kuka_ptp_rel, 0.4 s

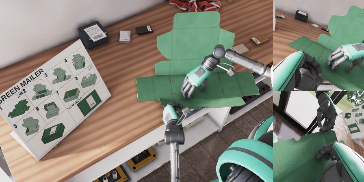R joints 24 35 -24 95 72 -80 -59, 449 -162 867, 1 1 -100, 16 99 1, 68, tips 14 1 124, 20 79 125, 4 87 125, -13 90 121, -27 92 108. L joints 10 33 -41 113 36 -31 64, 415 -33 899, -2 -84 -54, -100 1 3, 4, tips 16 -43 119, 21 -61 123, 4 -63 122, -13 -64 121, -28 -68 109. Torso joints 324. Base. Camera 18 594 1924, 46 -42 -78, -68 -73 -1

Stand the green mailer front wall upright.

R: GRIP(68.0)
L: PTP_REL {A1 1.79, A2 0.49, A3 -1.40, A4 -0.89, A5 2.54, A6 0.43, A7 -1.50}
L: GRIP(0.0)
L: SET_thumb({thumb_x 0.0, thumb_y -2.2, thumb_z 0.3})
L: SET_index({index_x 0.0, index_y 3.5, index_z 0.1})
L: SET_middle({middle_x 0.4, middle_y 3.0, middle_z 0.2})
L: SET_ring({ring_x 0.4, ring_y 3.5, ring_z 0.5})
L: SET_little({little_x -0.1, little_y 3.9, little_z 0.0})
